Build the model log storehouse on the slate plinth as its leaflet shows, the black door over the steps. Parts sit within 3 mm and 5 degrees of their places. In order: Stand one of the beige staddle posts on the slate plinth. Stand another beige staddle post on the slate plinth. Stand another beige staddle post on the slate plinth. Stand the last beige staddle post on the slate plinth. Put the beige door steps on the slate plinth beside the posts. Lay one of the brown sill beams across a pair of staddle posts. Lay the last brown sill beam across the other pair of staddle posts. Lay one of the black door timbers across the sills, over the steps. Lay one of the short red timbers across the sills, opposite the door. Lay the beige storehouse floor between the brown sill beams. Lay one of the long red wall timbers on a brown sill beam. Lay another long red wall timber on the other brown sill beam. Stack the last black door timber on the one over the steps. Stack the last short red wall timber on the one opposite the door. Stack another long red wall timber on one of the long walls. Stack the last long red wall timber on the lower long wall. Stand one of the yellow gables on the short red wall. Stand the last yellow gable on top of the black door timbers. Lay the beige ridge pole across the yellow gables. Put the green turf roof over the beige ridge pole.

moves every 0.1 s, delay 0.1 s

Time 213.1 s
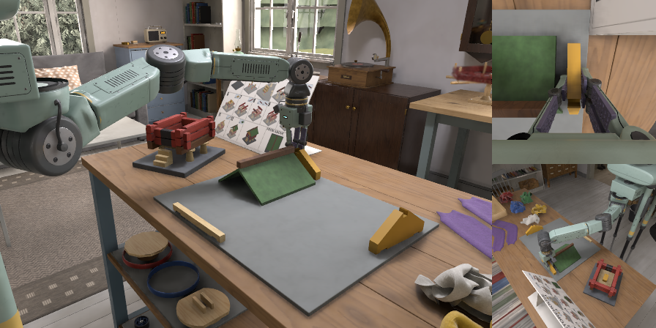C521 R536597519500600500577500563019e450530490

R500491500
R500480500
R500471500
R500465499
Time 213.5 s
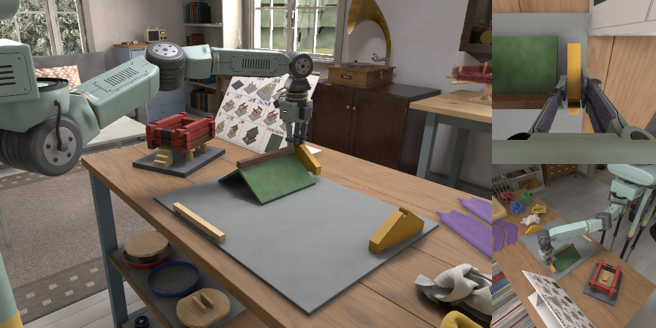C521 R536591519500600500577500563019e450529489

R500471499
R500478500
R500488500
R500492500
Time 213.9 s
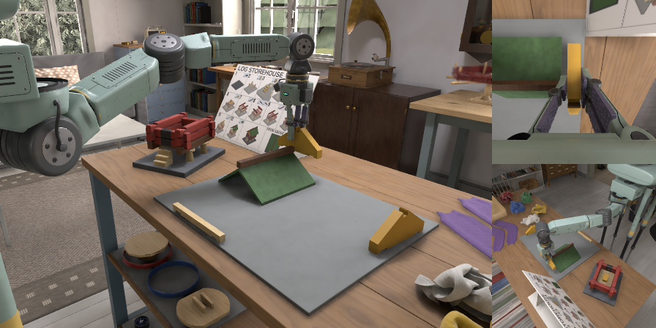C521 R535580519500600500577500563019e451524487

R500495500
R500497500
hold
hold
R496491503
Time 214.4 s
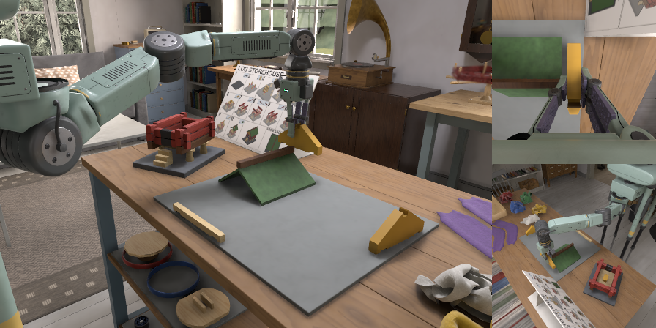C521 R535578519500600500577500563019e451523487

R490483506500499500500
R477478513500497500500
R466478519500495500500
R459483524499494500500
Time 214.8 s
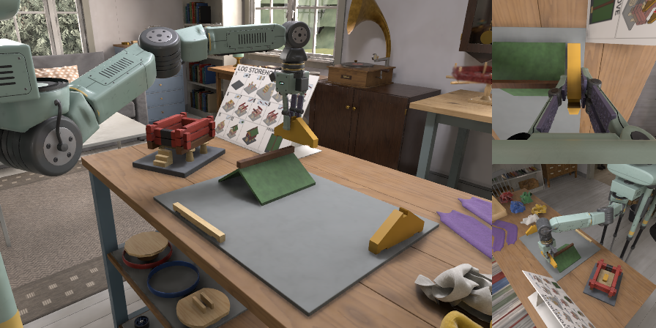C521 R530572522500600501576500565019e447519488

R455489526499493500500e463494513
R453492527499493500500e461498514
R453492527500494501500e464498510
R453492527500494501500
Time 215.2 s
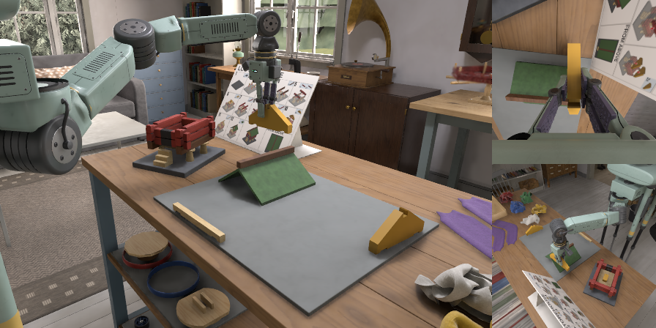C521 R511566533501600500569500572019e430516493

R453492527500493500500
R454492527500493500500
R454493526500493501500e472504505
R454495526499493501500e474507505
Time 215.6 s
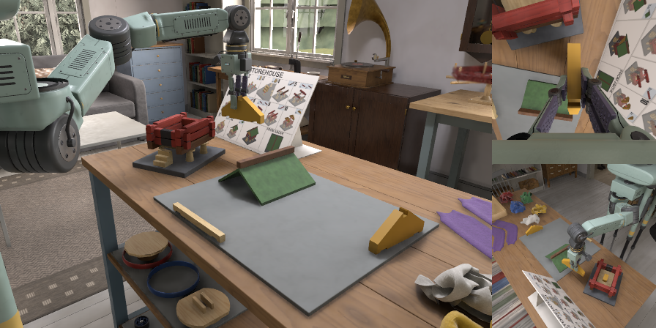C521 R490562545501600500561499579019e415514495

R453497528499493500500e475504503
R453498528500494500500
R455499526500494500500
R459499523500494501500
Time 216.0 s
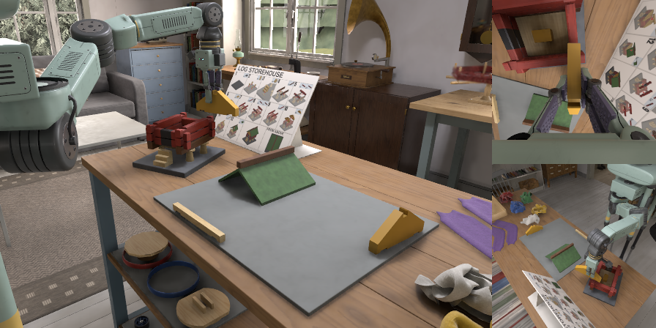C521 R470561557501600500553500585019e404516497

R464499520500495501500
R473500516501496500500
R482503511501497500500
R490505506
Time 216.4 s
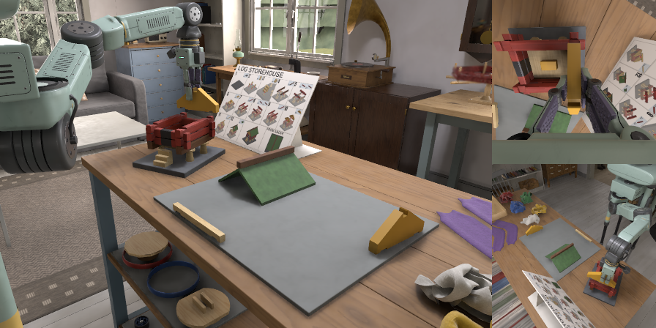C521 R454561566501600500546500589019e398517497

R495506503
hold
R500502500
hold
